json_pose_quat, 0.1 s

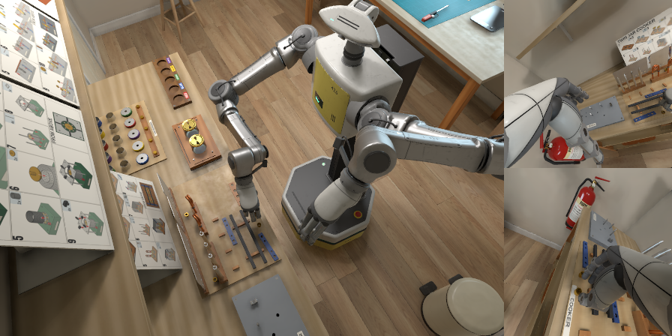R 527 185 909, 0 0 -100, 25 97 0, 28, tips 15 29 134, 26 73 136, 7 73 135, -10 43 71. L 425 441 1285, 0 -1 -100, -97 -26 0, 104, tips 9 10 133, 25 -112 135, 6 -113 136, -11 -113 131. Base. Camera 652 682 2061, -14 -50 -85, -91 40 -8
{"right": {"position": [0.527, 0.185, 0.909], "rotation": [0.000, -0.126, -0.992, -0.002], "gripper": 0.028, "thumb": [0.015, 0.029, 0.134], "index": [0.026, 0.073, 0.136], "middle": [0.007, 0.073, 0.135], "ring": [-0.010, 0.043, 0.071]}, "left": {"position": [0.425, 0.441, 1.285], "rotation": [0.002, 0.794, -0.608, 0.002], "gripper": 0.104, "thumb": [0.009, 0.010, 0.133], "index": [0.025, -0.112, 0.135], "middle": [0.006, -0.113, 0.136], "ring": [-0.011, -0.113, 0.131]}, "base": [0.000, 0.000, 0.000]}

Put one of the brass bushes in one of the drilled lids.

{"right": {"position": [0.526, 0.184, 0.894], "middle": [0.007, 0.073, 0.136]}, "left": {"thumb": [0.009, 0.010, 0.134], "middle": [0.007, -0.112, 0.135]}}
